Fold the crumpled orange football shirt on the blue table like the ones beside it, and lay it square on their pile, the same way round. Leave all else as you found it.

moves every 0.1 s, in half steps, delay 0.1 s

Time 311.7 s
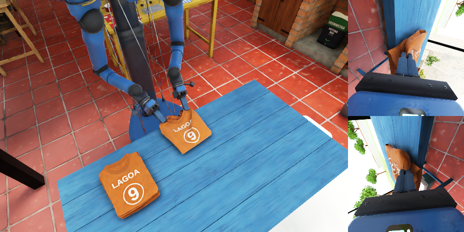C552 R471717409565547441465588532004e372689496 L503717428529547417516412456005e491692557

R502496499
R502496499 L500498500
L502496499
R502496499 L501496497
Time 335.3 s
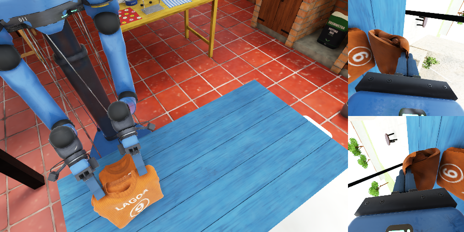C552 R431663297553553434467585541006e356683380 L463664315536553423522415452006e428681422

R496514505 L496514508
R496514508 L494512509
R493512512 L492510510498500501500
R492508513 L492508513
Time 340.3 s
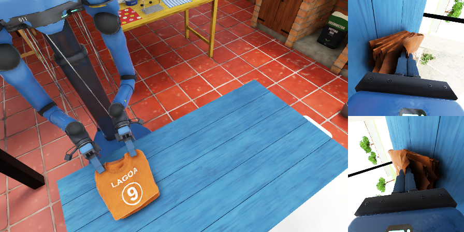C552 R408703334557541429475591532006e311694424 L440703353538540417517408463006e417695480

R498510504 L498512504
R498510504 L499510503
R498510504 L499508503
R499508503 L499508503
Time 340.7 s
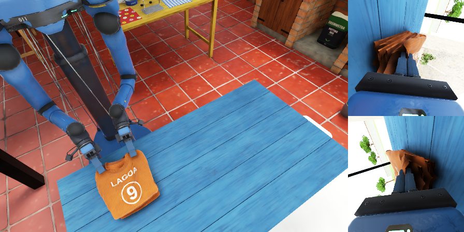C552 R407705335557541429475591532006e311694424 L440705353538540417517409463006e417695481

hold
hold
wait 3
R499502498
hold
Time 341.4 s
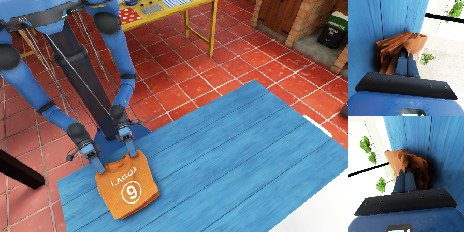C552 R407706335557540429475591532006e310694424 L440706354538540417517409463006e417695481

R500502500500502500500
hold
R502500499
L498500501
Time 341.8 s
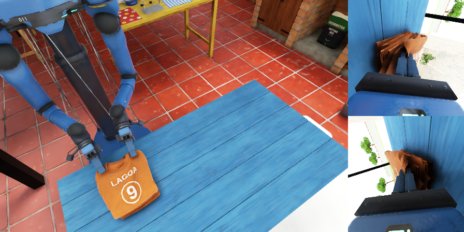C552 R407707335557540428475592532006e310694424 L440706354538540417517409463006e417695481

R498500501 L496500505
R496500505 L496500508
R496500505503498501500 L496500508
R498500504503498501521 L496500505502502499520
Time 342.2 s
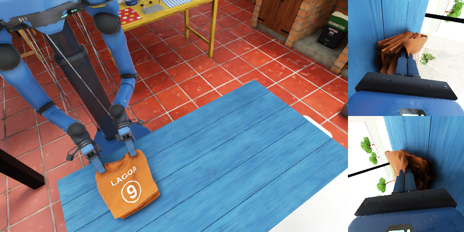C552 R407706335557540428475592532006e310694424 L439706355538540417517408463006e417695482

hold
R500498500 L500498500500500500500
L500498500
R502496499 L499506503
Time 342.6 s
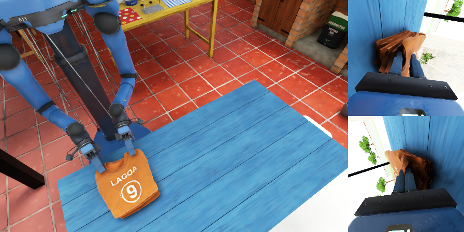C552 R407706336557541429475591532010e310694425 L439705355538539416516408464025e417695483

R502496499 L500502500
R502500499 L501498497
R501498497 L502496496
R501496497 L502496496
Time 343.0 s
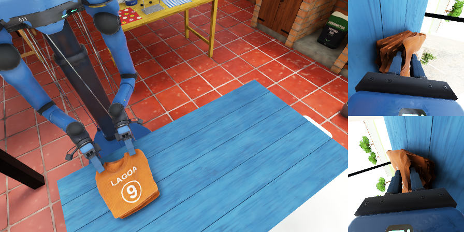C552 R407705335557541429475591532026e310694424 L439705355538541417516409463026e417695482

L502496499
R502498499 L500496500
R501500502 L498498501
R498500504 L496500505
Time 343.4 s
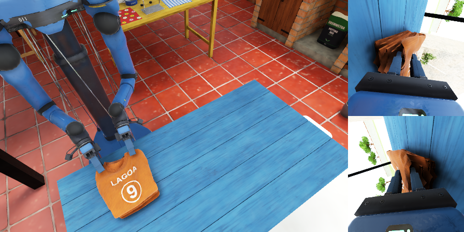C552 R407704335557541429475591532026e310694424 L439704354538541417516409463026e417695482

R494500509 L494500509
R490500517 L490498514
R487500521 L486498519
R485500520 L486500522
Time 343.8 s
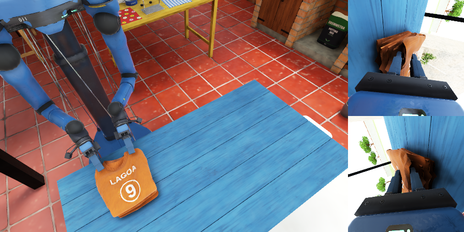C552 R406704338557541429475591532026e308693425 L437704357538541417516409463026e417694484

R485500520 L487500521
R486500522 L486500522
R486500522 L486500522
R486500522 L486500519
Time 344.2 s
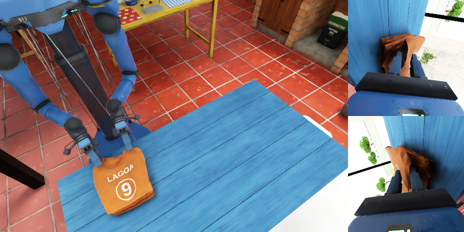C552 R402704342557541429475591532026e304692428 L434704362538541417516409463026e418693489

R486500519 L486498519
R488498518 L488496518
R488494518 L488494518
R488490518 L488490518
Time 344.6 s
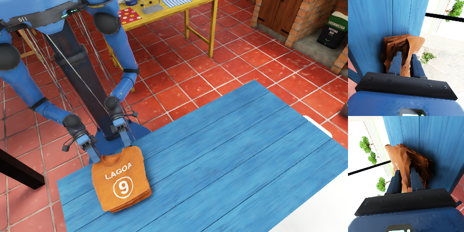C552 R399704347557541429475591532027e299690430 L431704366538541417516409463026e420692493

R488486518 L486488519
R488486518 L488488518
R493492512 L492492510
hold
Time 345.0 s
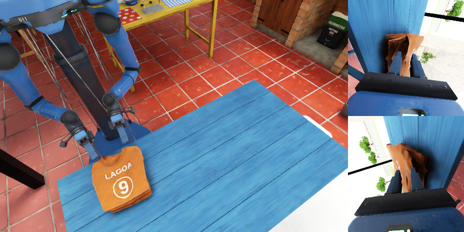C552 R397701350557541429475591532027e294689431 L429701370538540417516409463026e422692496

hold
hold
hold
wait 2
R495500503 L505500494
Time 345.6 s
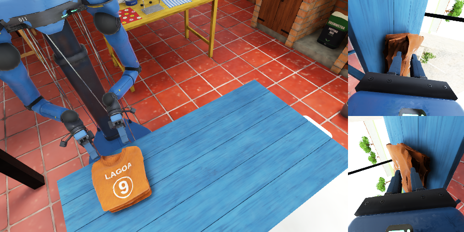C552 R397701350557541429475591532027e294689430 L429701370538541417516409463026e422691496

R493500507 L512500489
R491498508 L514502485
R490498507498500501500 L513500484
R492500506 L511500485
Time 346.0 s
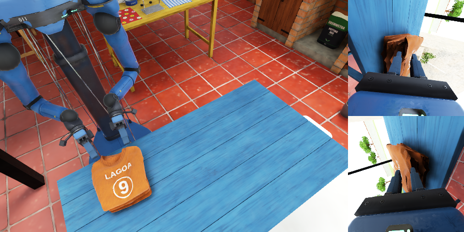C552 R396701352557541429475591532027e292688431 L431702368538541417516409463026e421692494

R495500506 L511500488
R495498506 L511500485
R492498506 L510498483
R493500505 L510498483
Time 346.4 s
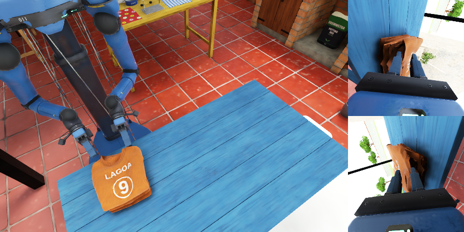C552 R394701353557541429475591532027e290687431 L433702364538541417516409463026e419693491

R495500503 L509498482
L508496483
L507496485
L508498490
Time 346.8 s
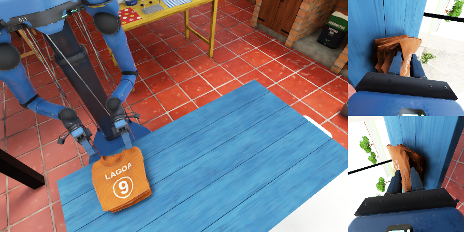C552 R393701354557541429474591532027e289686432 L435701360538540417516409463026e418694487

L504498492
hold
L500500500
L500500500500498500494
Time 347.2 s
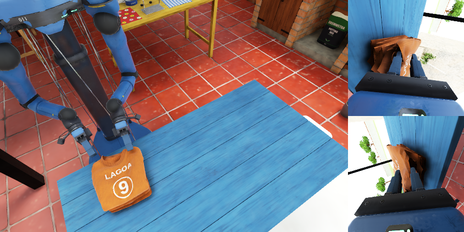C552 R393701354557541429474591532027e289686432 L436701359538541417516409463026e417694486

L500500500
L498500501
hold
hold
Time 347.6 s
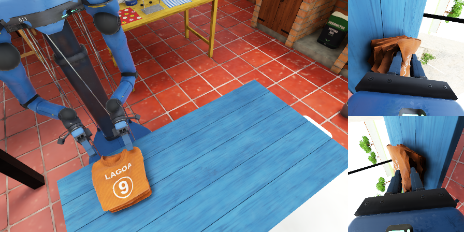C552 R393701354557541429474591532027e289686432 L436701359539541417517409463024e417694485

hold
L500500500500500500493
R498500501 L501502502
L499504503500500500493
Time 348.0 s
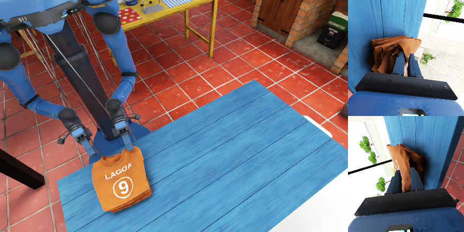C552 R393701354557541429474591532027e289686432 L436701359539541417517409463013e417694485

L498504504500500500493
hold
L499502503
L499502503498500501495
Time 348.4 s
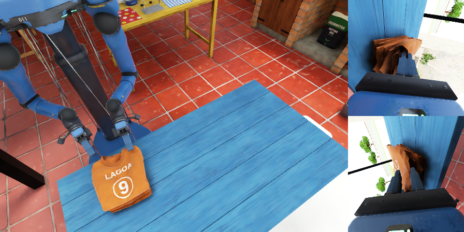C552 R393701354557541429474591532027e289686432 L436702359539541417517409463003e418694486

L498502501
L498502501
hold
hold
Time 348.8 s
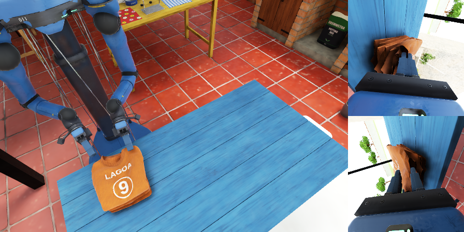C552 R393701354557541429474591532027e289686432 L436702360538540417517408464003e418694487

hold
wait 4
L501488497505504497500
L498476494508506494500
L496472491508504494500
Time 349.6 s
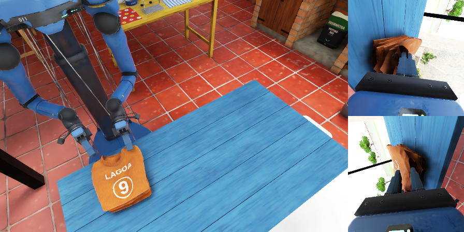C552 R393701354557541429474591532027e289686432 L436701359538541417515409461003e418694487

L495472489508504494500
L494472487508506494500
L492474488508506494500
L494474487508506494500
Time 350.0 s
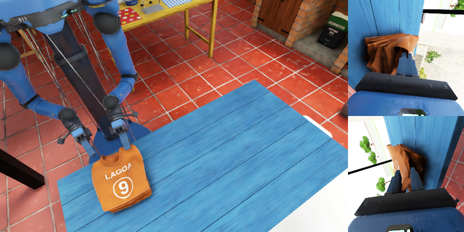C552 R393701354557541429474591532027e289686432 L434695357536545418509411455003e417695481

L493478486508506494500
L491476484508506494500
L489476481508506494500
L488476479510504493500
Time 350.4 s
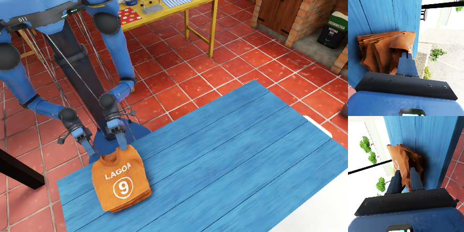C552 R393701354557541429474591532027e289686432 L433689354535549420503414449003e417695474

L487476477510504493500
L486476476508506494500
L485480474508506494500
L483484475510506493500
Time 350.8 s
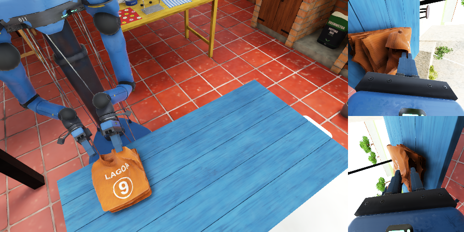C552 R393701354557541429474591532027e289686432 L430684348534552422497418443003e416695464

L484488477509506492500
L485490479507506493500
L488494479507504495500
L489496481505504497500
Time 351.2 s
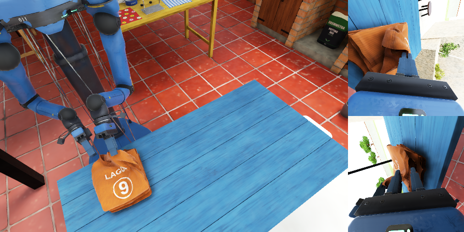C552 R393701354557541429474591532027e289686432 L426682343534555424490422439003e415694455

L489496481505504497500
L488496482505504497500
L488496482505504497500
L488498482507504495500
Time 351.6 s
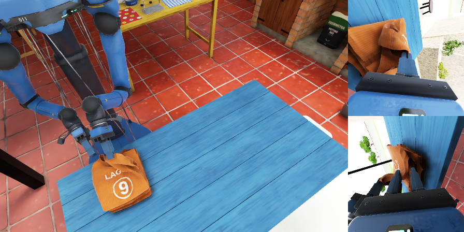C552 R393701354557541429474591532027e289686432 L424681339533557425486424436003e414693449

L489498483507502495500
L493500490503502498500
hold
hold
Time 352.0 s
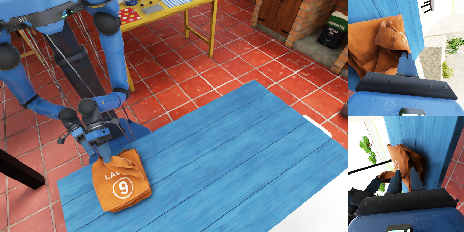C552 R393701354557541429474591532027e289686432 L422681336533559427483427434003e413692444

hold
hold
hold
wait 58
L503502505498498501500
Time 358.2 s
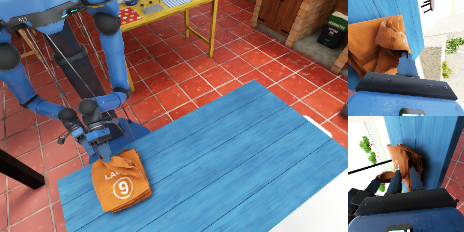C552 R393701354557541429474591532027e289686432 L422681336533559426483427434003e413692444

L505508511495496503500
L506510513493496505500
L507510514493496505500
L507512514495496503500
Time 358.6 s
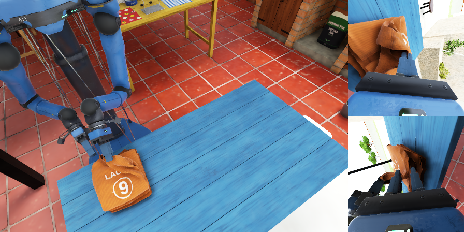C552 R393701354557541429474591532027e289686432 L423683338533557425487424436003e413693448

L507514514495496503500
L509514516492496503500
L510514518493496505500
L510516518493496505500
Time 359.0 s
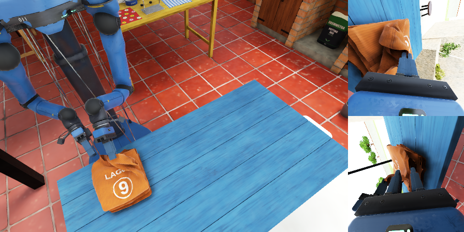C552 R393701354557541429474591532027e289686432 L425686342534555424491421439003e414694454

L511518519492494506500
L512520521490494507500
L513522523490494507500
L514522524490494507500
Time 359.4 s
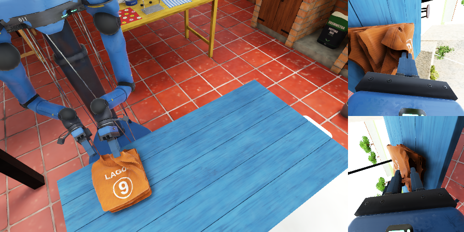C552 R393701354557541429474591532027e289686432 L427690346535551422498417444003e416695462

L514522524492494506500
L513520523492494506500
L512520521490496507500
L511518519492496506500
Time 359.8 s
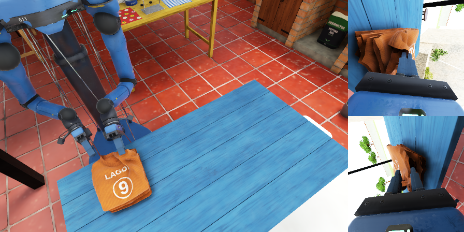C552 R393701354557541429474591532027e289686432 L430695351536548420504413450003e417696472

L511514517495496506500
L510514515495496506500
L509514516493496505500
L509514516493496505500
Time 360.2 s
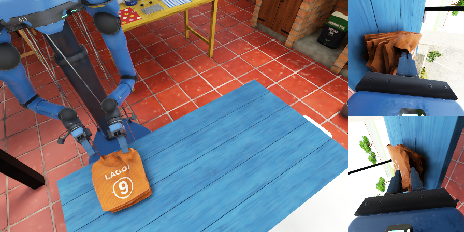C552 R393701354557541429474591532027e289686432 L433698355536545418509411455003e417695478

L509512516493496505500
L509510513493496505500
L508512512493496505500
L508510512493496505500
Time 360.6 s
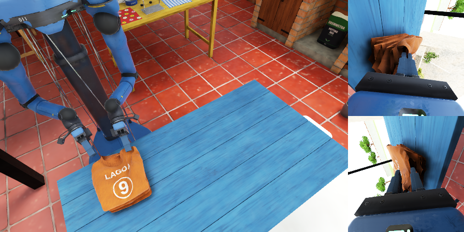C552 R393701354557541429474591532027e289686432 L435701358537542417514409460003e418694484

L507508510495496503500
L505504507497498502500
hold
hold
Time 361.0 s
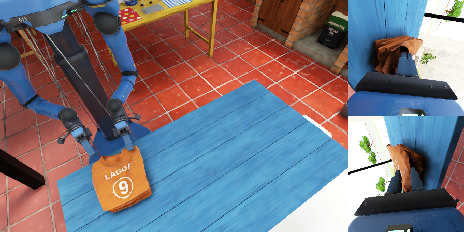C552 R393701354557541429474591532027e289686432 L436703360538540417517409463003e418694487

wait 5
L500498500500498500521
L501496497
L501494497
L502494499
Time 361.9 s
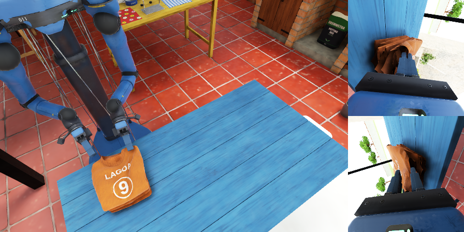C552 R393701354557541429474591532027e289686432 L436702360538540417517409463003e418694487

L502494499
L501494497
R500498500500502500500 L501494497
L500496500
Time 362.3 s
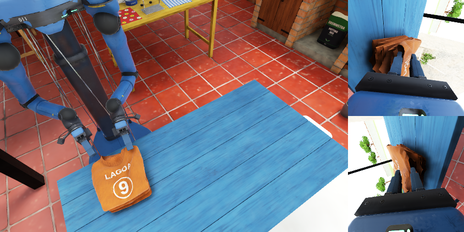C552 R393701354557541429475591532027e289686432 L436701359538540417517409463024e418694486

L497498507
L493500515
L487500523
L481498530
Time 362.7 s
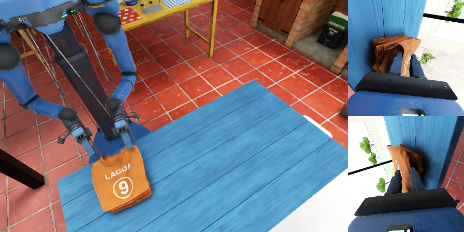C552 R393701354556541428475591532027e289686432 L435701361538540417517409463024e418694487

L481500532
L484500533
L488500528
L494500519501502502497
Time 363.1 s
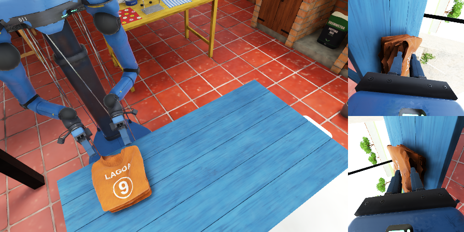C552 R393701354556541428475591532027e289686432 L431700368538540417517409463024e421692495

L501500512501510502500
L508500509502520499500
L518498512502524499500
R501500502 L527494515503524501495
